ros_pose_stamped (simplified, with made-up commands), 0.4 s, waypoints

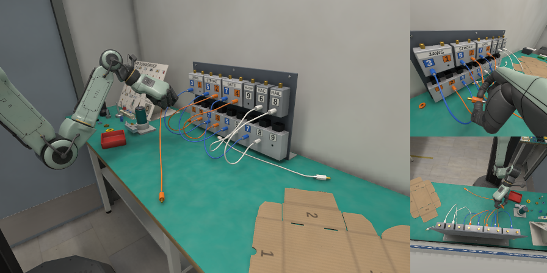R 569 269 912, 26 42 -87, 84 -54 -1, 2, tips 22 40 128, 26 68 130, 8 54 76, -14 52 67. Base. Camera 516 -690 1194, 19 89 -41, 97 -23 -5
pose: {position: {x: 0.5689, y: 0.2694, z: 0.9123}, orientation: {x: -0.849, y: -0.461, z: -0.222, w: 0.128}}
gripper: {position: 0.0016}
thumb: {thumb_x: 0.0224, thumb_y: 0.0402, thumb_z: 0.1283}
index: {index_x: 0.0256, index_y: 0.0678, index_z: 0.1302}
middle: {middle_x: 0.0084, middle_y: 0.0541, middle_z: 0.0759}
ring: {ring_x: -0.0136, ring_y: 0.0517, ring_z: 0.0673}
base: {forward: 0.0000, left: 0.0000, turn_left: 0.000}

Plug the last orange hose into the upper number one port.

pose: {position: {x: 0.6355, y: 0.3036, z: 0.9446}, orientation: {x: -0.932, y: -0.264, z: -0.240, w: 0.068}}
gripper: {position: 0.0000}
thumb: {thumb_x: 0.0233, thumb_y: 0.0475, thumb_z: 0.1249}
index: {index_x: 0.0261, index_y: 0.0607, index_z: 0.1262}
middle: {middle_x: 0.0084, middle_y: 0.0540, middle_z: 0.0761}
ring: {ring_x: -0.0136, ring_y: 0.0516, ring_z: 0.0676}
base: {forward: -0.0001, left: 0.0000, turn_left: 0.000}
